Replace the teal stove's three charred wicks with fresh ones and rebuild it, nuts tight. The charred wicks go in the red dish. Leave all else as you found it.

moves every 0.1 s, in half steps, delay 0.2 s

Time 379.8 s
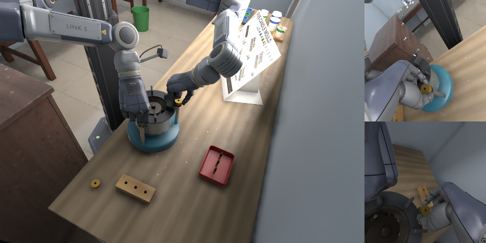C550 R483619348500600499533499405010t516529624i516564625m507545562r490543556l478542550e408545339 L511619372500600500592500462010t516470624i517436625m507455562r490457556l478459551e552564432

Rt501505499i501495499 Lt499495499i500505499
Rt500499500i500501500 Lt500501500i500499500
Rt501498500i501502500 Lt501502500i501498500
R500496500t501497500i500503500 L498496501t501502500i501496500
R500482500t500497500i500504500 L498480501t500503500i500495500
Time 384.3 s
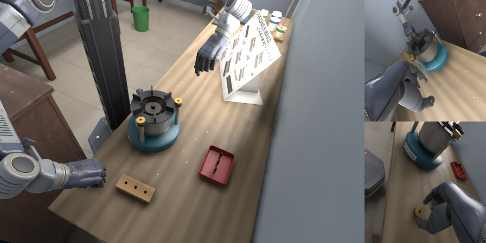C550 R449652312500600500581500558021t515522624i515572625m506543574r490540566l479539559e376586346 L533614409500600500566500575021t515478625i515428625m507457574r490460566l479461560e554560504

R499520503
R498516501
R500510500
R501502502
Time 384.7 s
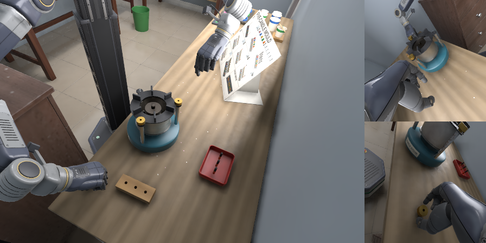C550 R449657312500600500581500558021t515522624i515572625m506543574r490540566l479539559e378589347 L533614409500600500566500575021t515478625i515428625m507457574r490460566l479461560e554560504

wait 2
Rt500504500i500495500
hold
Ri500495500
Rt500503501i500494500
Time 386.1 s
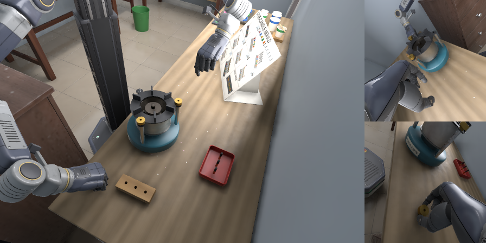C550 R449658312500600500581500558011t515528624i515564625m506543572r490540564l479539558e378590347 L533614409500600500566500575021t515478625i515428625m507457574r490460566l479461560e554560504

Rt502520494m500500497r500500497l500500498
Rm500500497r500500497l500500498
hold
R498492501m500500497r500501497l500501498
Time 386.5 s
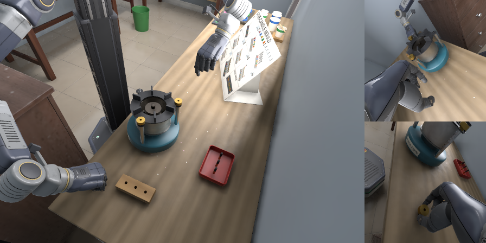C550 R449658312500600500581500558010t515529624i515564625m506543569r490540561l479540555e378590347 L533614409500600500566500575021t515478625i515428625m507457574r490460566l479461560e554560504

R498476501
R499456503499498498500m500500497l500501498e491476493
R500436506499496498500
R502420510500494500500m500501498r499501499l500501499
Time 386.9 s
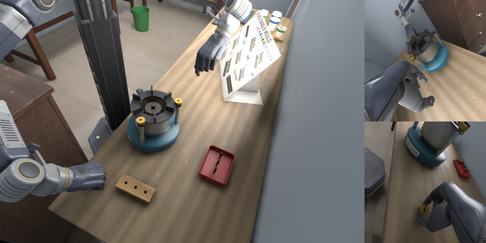C550 R449656312500600500581500558010t515528624i515564625m506543565r490541557l479541552e377589346 L533614409500600500566500575021t515478625i515428625m507457574r490460566l479461560e554560504

R504408516500492500500
R508404525500490500500e491454488
R511406534500490500500m500501500r500502499e491450488
R515412544500490500500
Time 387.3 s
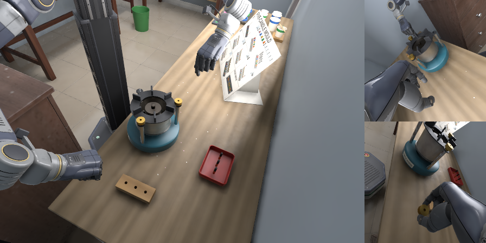C550 R450639313500600500579500562011t515528624i515564625m506544563r490542556l478542551e374582345 L533614409500600500566500575021t515478625i515428625m507457574r490460566l479461560e554560504

R519418555500490500500
R523426564500490500500
R526436571502490499500e500474496
R529446579502490499500e506472493
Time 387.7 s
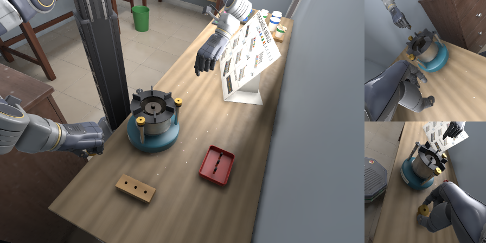C550 R453620323500600499574500568011t515528624i515564625m506545563r490543556l478542551e372573343 L533614409500600500566500575021t515478625i515428625m507457574r490460566l479461560e554560504

R531456585500488500500
R531466591500488500500
R532474593502490499500e520494492
R534482592502490499500e524492491
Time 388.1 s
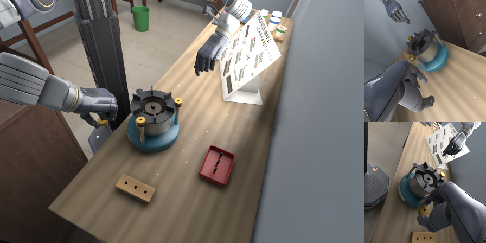C550 R459608340500600499568501574011t515528624i515564625m506545563r490543556l478542551e373567342 L533614409500600500566500575021t515478625i515428625m507457574r490460566l479461560e554560504

R533488595502490499500e534490489
R533494595500490500500e541494488 Le504494499
R532498593500490500500e547494488
R529502585502492499500e543494490
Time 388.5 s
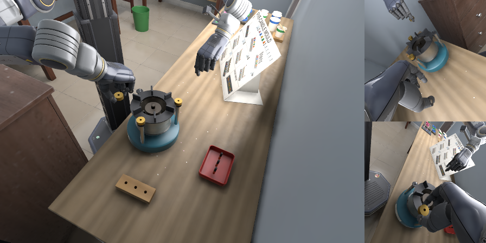C550 R467603360500600500562500579011t515528624i515564625m506545563r490543556l478542551e378565340 L533614409500600500566500575021t515478625i515428625m507457574r490460566l479461560e554560504

R525506574502494499500
R522514560499494498500
R516524545
R508530527502498499500
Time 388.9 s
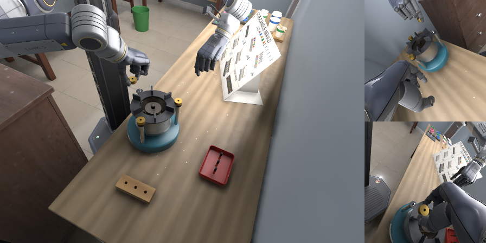C550 R474604378499600500557501582011t515528624i515564625m506545563r490543556l478542551e388564338 L534614409500600500566500575021t515478625i515428625m507457574r490460566l479461560e554559504

R500532511502498499500
R497524503
hold
R498502501
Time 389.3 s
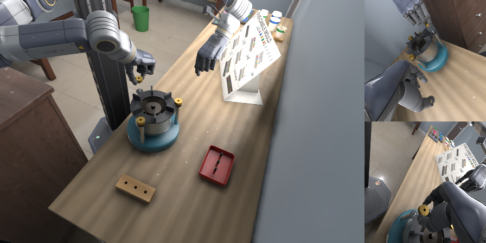C550 R476610385500600500555500584011t515528624i515564625m506545563r490543556l478542551e392567338 L534614410500600500566500575021t515478625i515428625m507457574r490460566l479461560e554559504

hold
hold
R497500499
R497504499
R496508500
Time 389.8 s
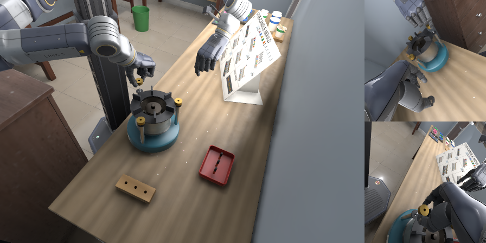C550 R476612385500600500555500584011t515528624i515564625m506545563r490543556l478542551e392568338 L534614409500600500566500575021t515478625i515428625m507457574r490460566l479461560e554559504

R497510499t503520493e498498501
R497510499
R498510501
R498510501
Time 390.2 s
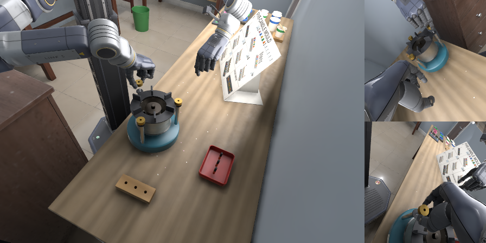C550 R476614385500600500555500584011t515528624i515564625m506545563r490543556l478542551e391569338 L534614409500600500566500575021t515478625i515428625m507457574r490460566l479461560e554559504

R498508501
R496508501
R496510501
R498510501
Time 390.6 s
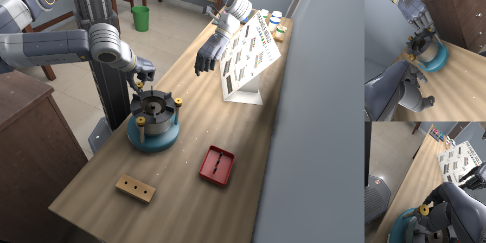C550 R476616384500600500555500584011t516529624i515564625m506545563r490543556l478542551e391570338 L534614409500600500566500575021t515478625i515428625m507457574r490460566l479461560e554559504

R498508501
R498506501
hold
hold
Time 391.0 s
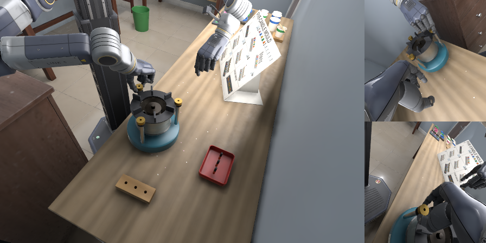C550 R476618385500600500555500584011t516529624i515564625m506545563r490543556l478542551e391571338 L534614409500600500566500575021t515478625i515428625m507457574r490460566l479461560e554559504

R496500501500518500500
R498500501500536500500
R498500501498554501500e466478501
R496500501498568501500
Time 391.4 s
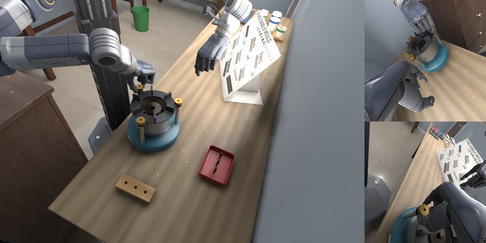C550 R476619385500600500559500581011t516529624i515564625m506545563r490543556l478542551e390571339 L534614410500600500566500575021t515478625i515428625m507457574r490460566l479461560e554559504

R496500501500572500500e475458501
R498500501500572500500
R496500501500568500500
R496500501500566500500
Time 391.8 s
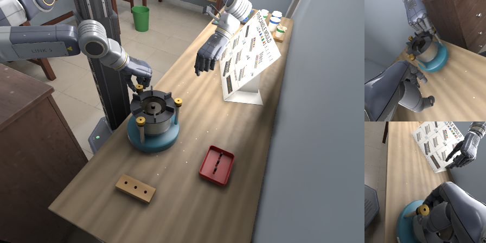C550 R476619385500600500589501545011t515529623i515564625m506545563r490543556l478542551e383564339 L534614410500600500566500575021t515478625i515428625m507457574r490460566l479461560e554559504

R496502501500566500500
R496500501500568500500
R498500501500574500500
R498500501500582500500e598530498
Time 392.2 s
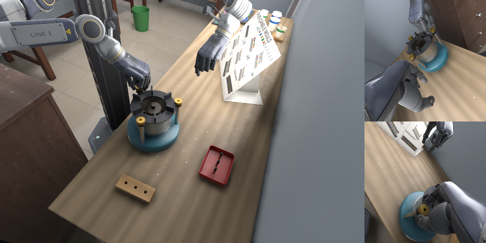C550 R476619384500600500600500497011t515529623i515564625m506545563r490543556l478542551e386563338 L534614409500600500566500575021t515478625i515428625m507457574r490460566l479461560e554559504

R498500501500584500500
R499500503499580503500e619522513
R499500503499566503500e601504516
R498500501498548501500e569484512
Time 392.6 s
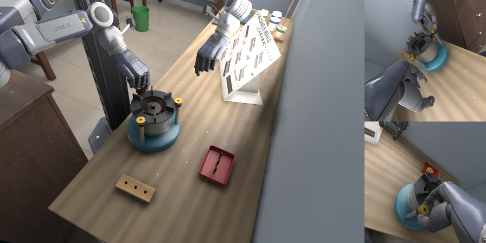C550 R476619384501600501581500442011t515529623i515564625m506545563r490543556l478542551e405570338 L534614409500600500566500575021t515478625i515428625m507457574r490460566l479461560e554559504

R496500501499526503500
hold
hold
Rt503515496i503484495e501484497
